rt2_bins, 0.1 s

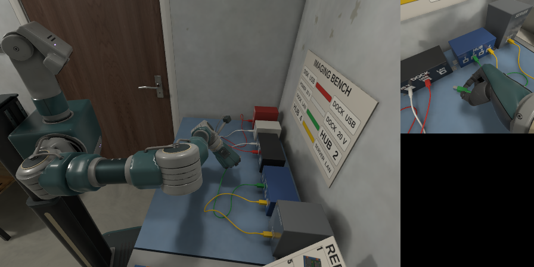R 642 18 906, 45 44 -78, 44 -86 -24, 2, tips 16 33 124, 16 55 126, 7 45 63, -10 43 56, -22 42 51. Base. Camera 377 -578 1509, 15 80 -59, 98 -19 -1

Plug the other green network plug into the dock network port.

0 131 130 129 143 134 118 255 128 126 128 128 129 128 128 128 128 128 128 128 128 128 128 128 128 128
